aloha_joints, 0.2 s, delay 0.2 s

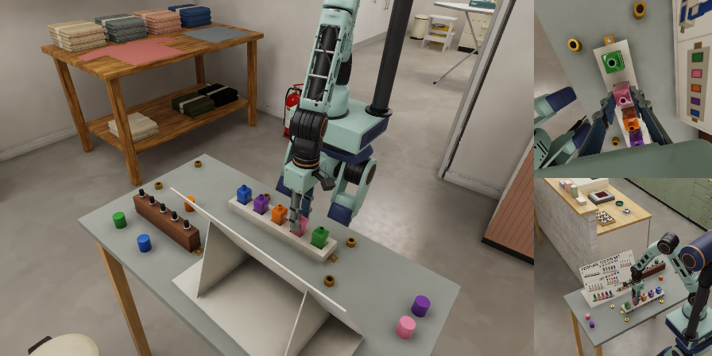R joints -34 32 -11 121 12 28 -76, 400 170 75, 0 0 -100, 100 1 0, 32. Torso joints 404. Base. Camera 994 540 701, -63 -52 -58, -65 76 2
[-0.587, 0.552, -0.184, 2.117, 0.207, 0.492, -1.330, 0.23, 0.404, 0.000, 0.000, 0.000]

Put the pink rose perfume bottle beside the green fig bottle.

[-0.583, 0.560, -0.179, 2.117, 0.208, 0.483, -1.331, 0.16, 0.404, 0.000, 0.000, 0.000]
